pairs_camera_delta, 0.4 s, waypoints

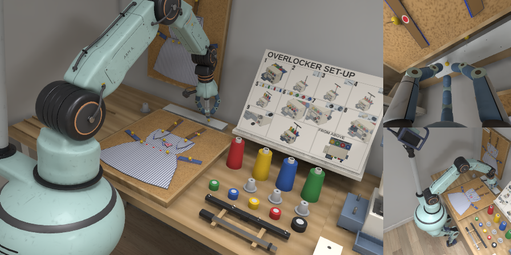R 67 -62 1385, 9 81 58, 6 -59 81, 21, tips 0 -18 147, 16 9 147, -16 9 147. Base. Camera 668, 9 -87 -49

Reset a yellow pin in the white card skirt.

position x=+5 y=+3 z=+5 rotation rx=-5.1 ry=+15.9 rz=+21.4 thumb thumb_x=+0 thumb_y=+0 thumb_z=-1 index index_x=+0 index_y=+0 index_z=-1 middle middle_x=+0 middle_y=+0 middle_z=-1 | base forward=+0 left=+0 turn_left=+0.0
